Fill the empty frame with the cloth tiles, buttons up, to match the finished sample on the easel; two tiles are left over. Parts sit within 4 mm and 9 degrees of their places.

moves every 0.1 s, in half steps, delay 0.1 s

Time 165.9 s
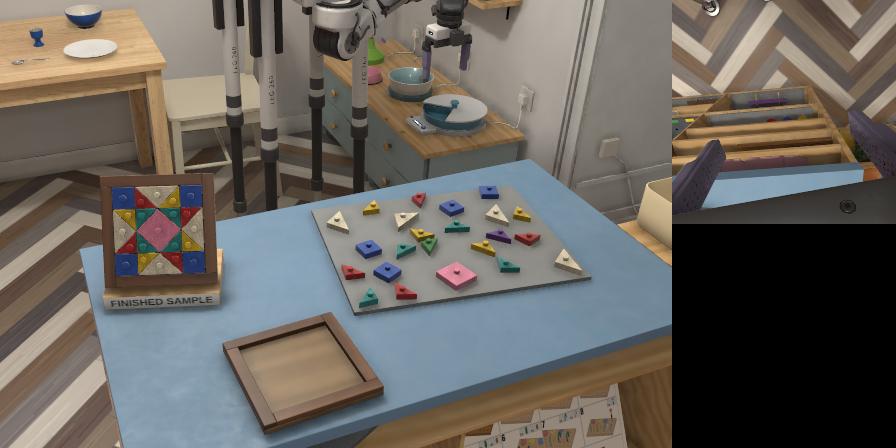C533 R576686722500600500587500550110e570647810

hold
R500494500
R500480500e500482500
R500466500e500464500
R500458500e500456500
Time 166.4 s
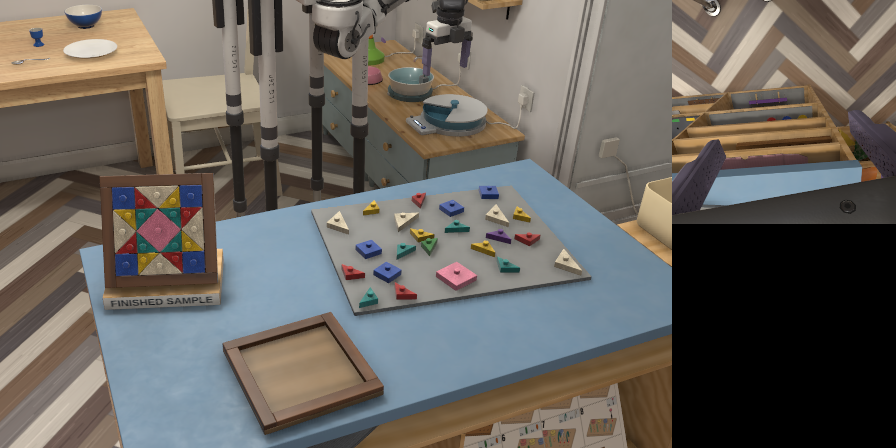C533 R576682722500600500587500550110e570645810

R500458500e500460500
R500466500e500464500
R500484500e500478503
Re500494500
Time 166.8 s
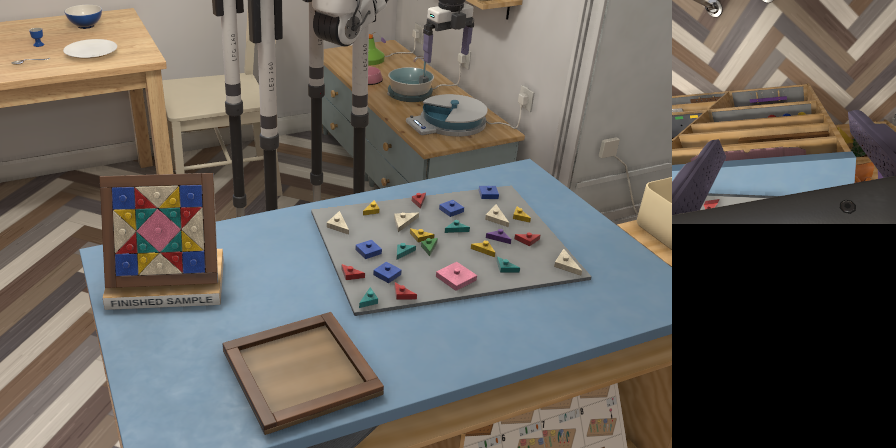C533 R576674722500600500587500550110e570636810

R500500500
hold
hold
hold
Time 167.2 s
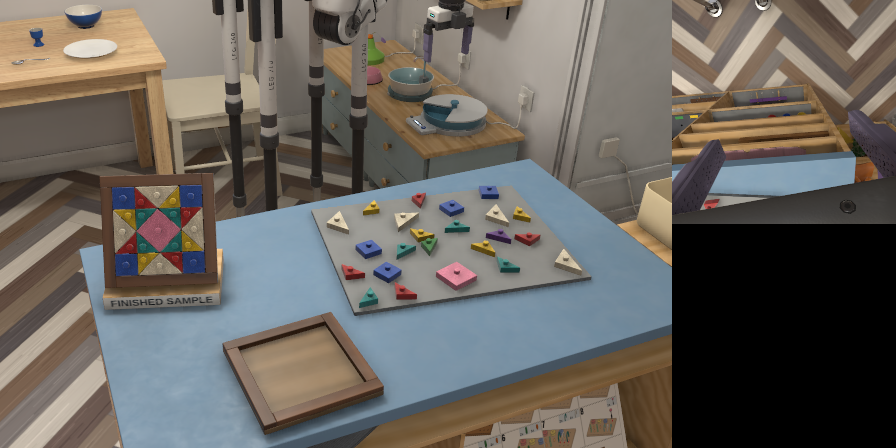C533 R576674722500600500587500550110e570636810

B503498499
B509492498
B516486496
B523479493
B530474491
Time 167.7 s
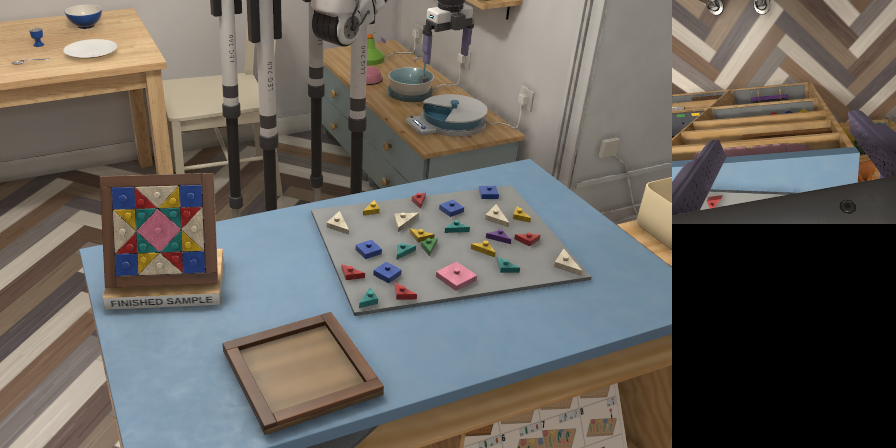C533 R575674717500600499587500549110e569636805

B536469490
B540465489
B543462488
B546460487
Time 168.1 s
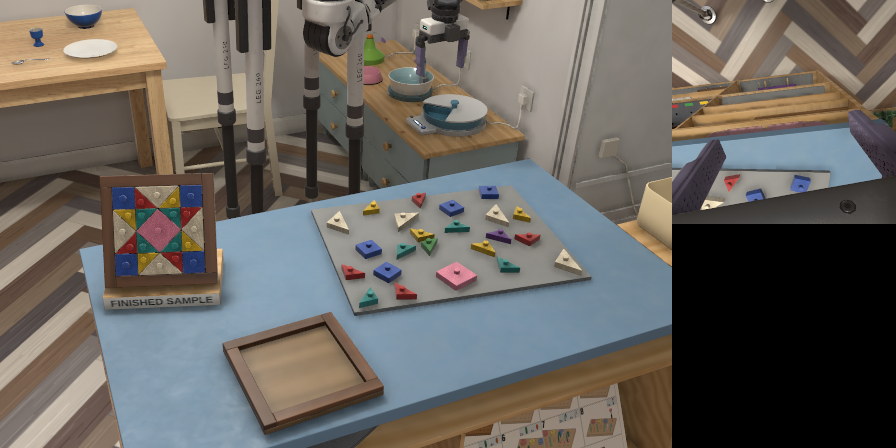C533 R568674694500600500589500546110e565636783

B547459486
B547459486
B546460487
B544461488
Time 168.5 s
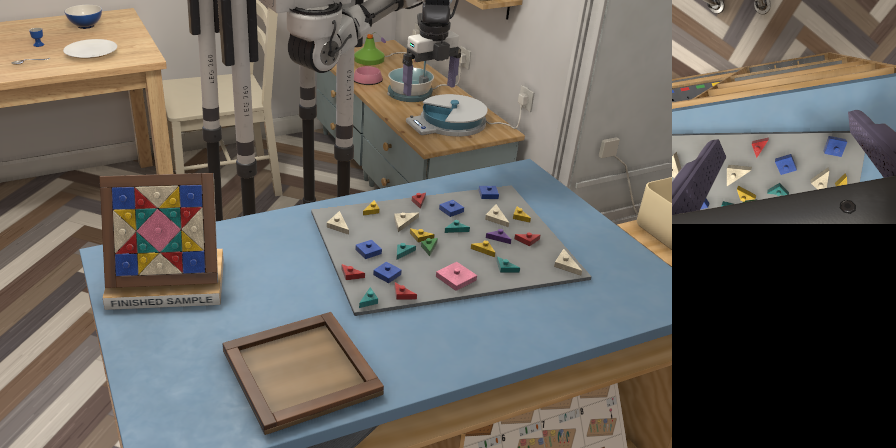C533 R558674664500600500590500543110e559636752

B541464489
B536468490
B531473491
B525479493
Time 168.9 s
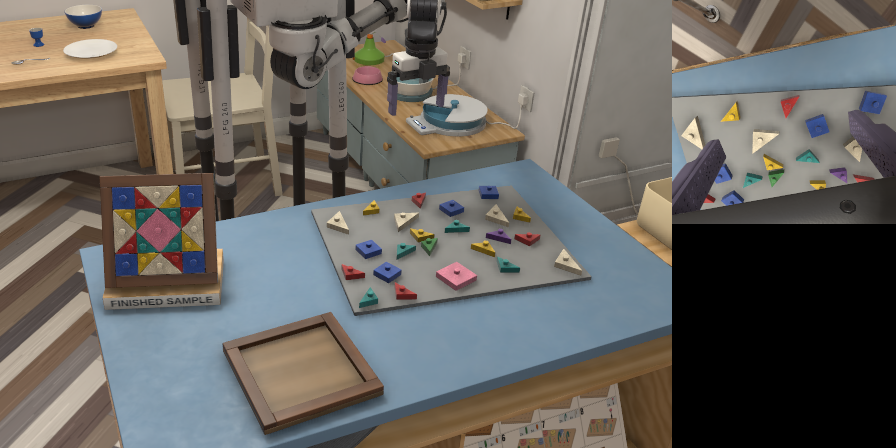C533 R548674637500600500592500540110e552636726

B518484495
B511490497
hold
hold
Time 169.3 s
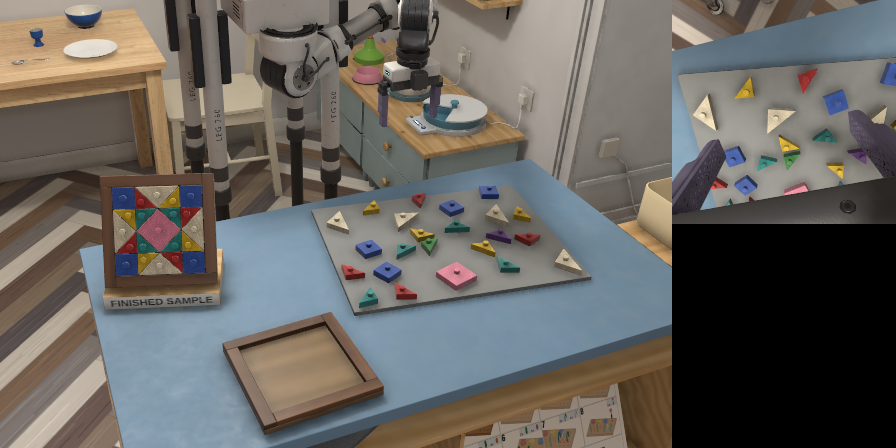C533 R543674625500600500592500538110e549636714

R500500500500500500460
R484500484500498500460
R465500467501494502460
R445498450500480500500
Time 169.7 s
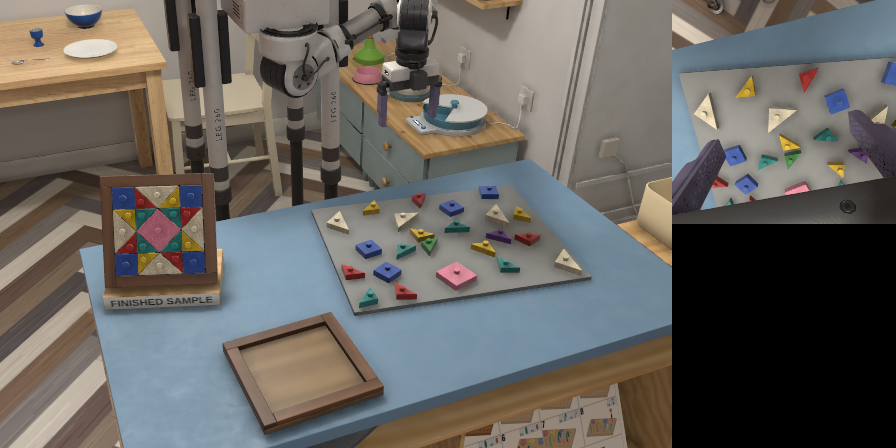C533 R542674624500600500592500539110e549635712

R432496434500466500500
R428496433500452500460e523458415
R433496436500442500460e533490409
R441496442498440501460e533506409
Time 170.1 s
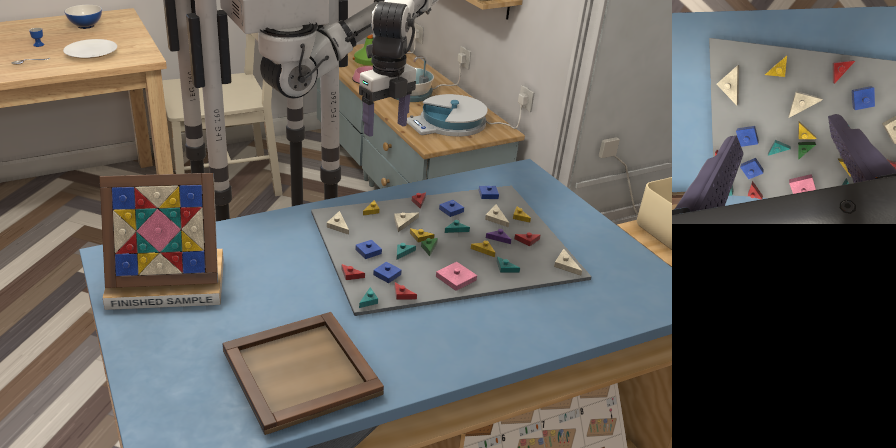C533 R528674611500600501580499559070e553625697

R444496445498440501464e524500414
R443496448500438500500e521504410
R443496448500438500500e513500410
R445496447497440500500e508502410
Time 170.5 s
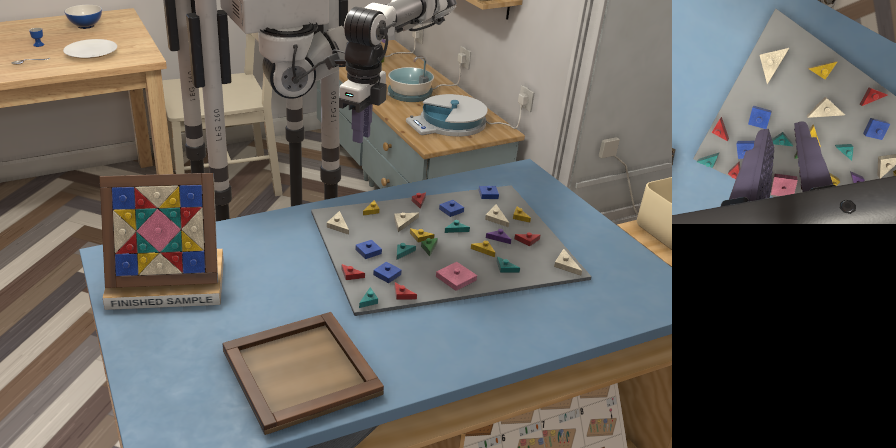C533 R515673599500600501546499589019e559625677

R445496447499440498500e507506408
R443496448500438500500e498504408
R445496447500438500500e490496414
R446496449498440501500e485498416
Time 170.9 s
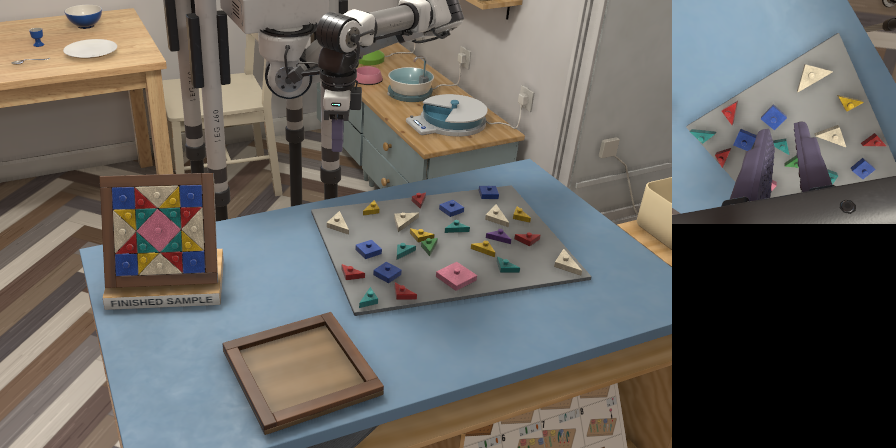C533 R503672588500600500501500600019e560625657

R446496449497440500500e483506415
R443496448499438498500e478504414
R443498448500438500500e473506415
R445496447498440501500e467496426
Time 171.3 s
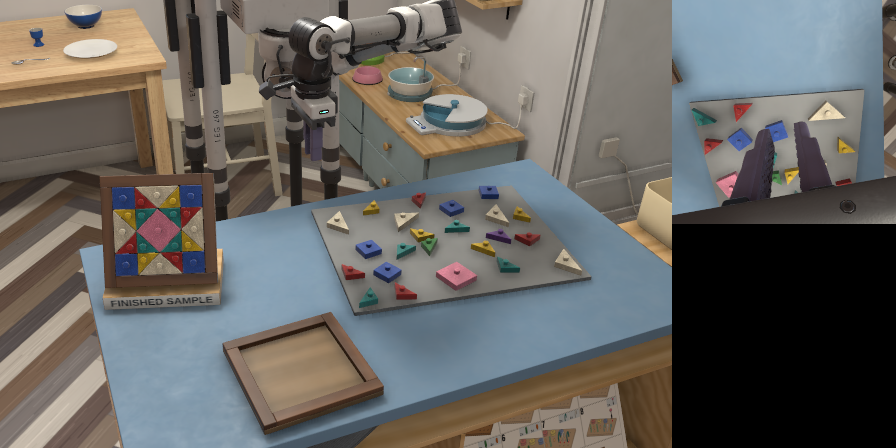C533 R491671576500600500457500590019e556625638

R446496449498440501500e465500427
R445496450499440498500e461496431
R443496448499440498500e459504430
R443496448497440500500e454498436
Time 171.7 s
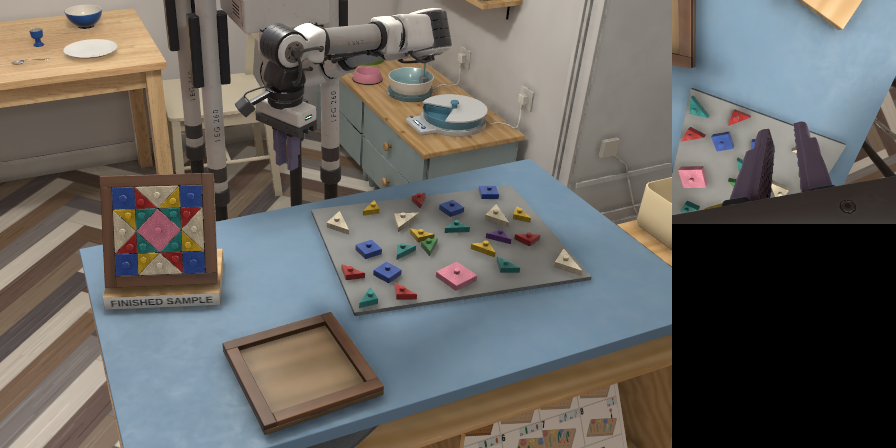C533 R479670565500600501421500562019e548625621

R444496445498440501500e451500439
R439494439500442500500e442502434
R432496434500448500500e432496434
R434496440499462498500e434490446
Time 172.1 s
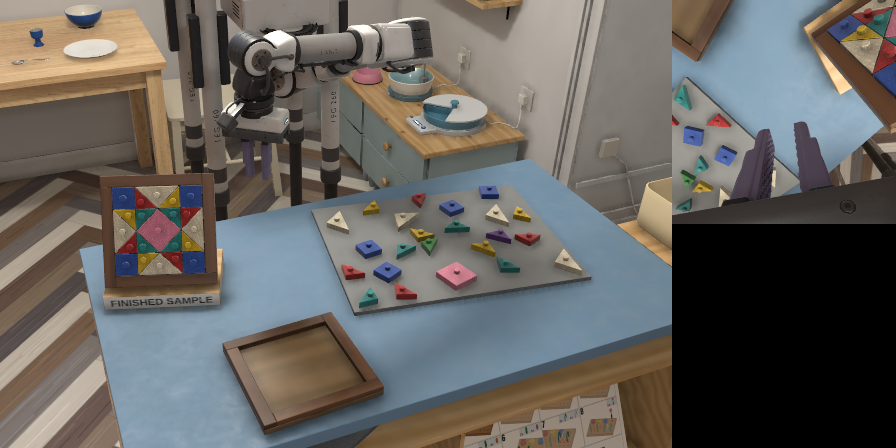C533 R464669551500600501401500516019e533625603

R445496450497476500500
R461496463
R477498475498496501500
R488500489
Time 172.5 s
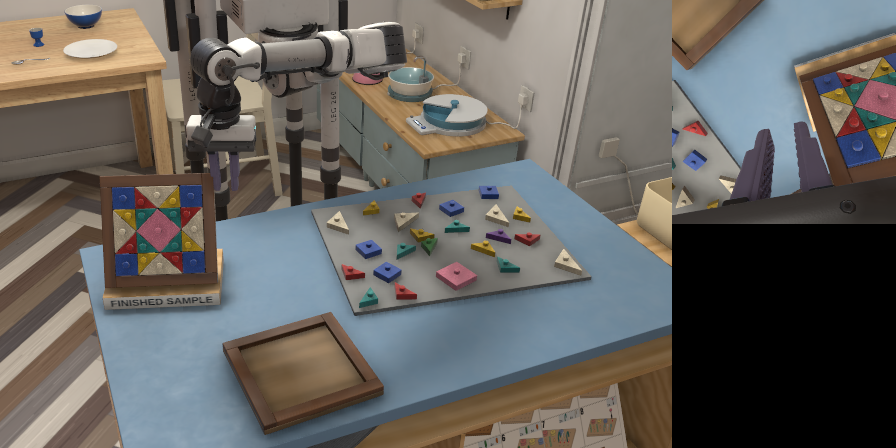C533 R454668542500600500400500501019e524624597

hold
hold
hold
hold
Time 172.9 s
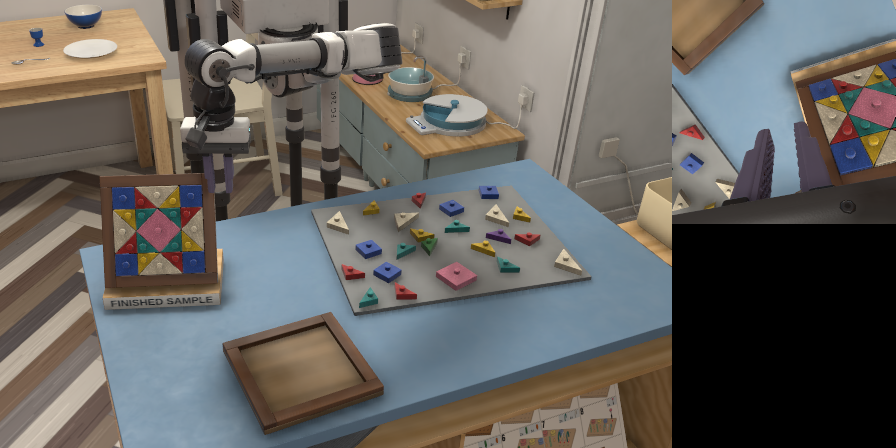C533 R452668540500600500400500500019e522624596

hold
R499500498
hold
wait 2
R518510509
